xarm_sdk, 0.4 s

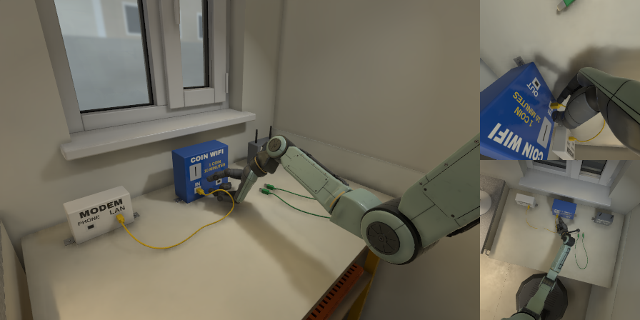R 745 126 67, 70 70 -13, -15 -3 -99, 10, tips 18 36 148, 20 78 150, 8 53 82, -13 48 76. Base. Camera 102 434 472, 77 -49 -40, -53 -85 3
arm.set_servo_cartesian([744.6, 125.8, 67.4, -97.4, 4.5, -45.6])
arm.set_gripper_position(73)
arm.move_thumb(18.0, 36.3, 147.9)
arm.move_index(20.4, 78.2, 150.3)
arm.move_middle(8.4, 52.5, 82.0)
arm.move_ring(-13.3, 48.2, 76.1)
base.move(0.0, 0.0, 0.0)

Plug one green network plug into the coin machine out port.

arm.set_servo_cartesian([740.5, 120.3, 94.8, -97.3, 4.4, -47.5])
arm.set_gripper_position(82)
arm.move_thumb(19.3, 34.5, 148.7)
arm.move_index(20.6, 77.4, 150.2)
arm.move_middle(7.4, 52.2, 89.4)
arm.move_ring(-13.3, 48.5, 78.8)
base.move(0.1, 0.0, 0.0)
